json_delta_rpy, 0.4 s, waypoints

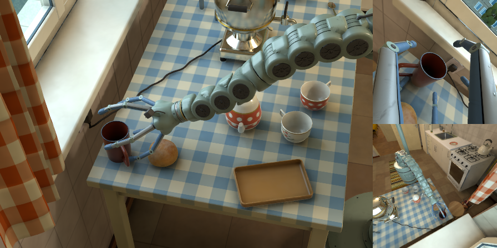R 878 139 90, 88 6 -47, -8 -96 -27, 155, tips 0 -84 191, 80 -26 191, 49 68 191, -49 68 191, -80 -26 191. Camera 426 1165 1327, 16 -65 -74, -98 -19 -4

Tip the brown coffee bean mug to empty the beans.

{"arm": {"position": {"x": 12.8, "y": 9.5, "z": 2.3}, "rotation": {"roll": 0.8, "pitch": -8.9, "yaw": 0.3}, "thumb": {"thumb_x": 0.0, "thumb_y": 0.3, "thumb_z": -0.2}, "index": {"index_x": 0.4, "index_y": 0.4, "index_z": 0.0}, "middle": {"middle_x": 0.2, "middle_y": 0.2, "middle_z": 0.0}, "ring": {"ring_x": -0.2, "ring_y": 0.2, "ring_z": -0.1}, "little": {"little_x": -0.3, "little_y": 0.5, "little_z": 0.0}}}
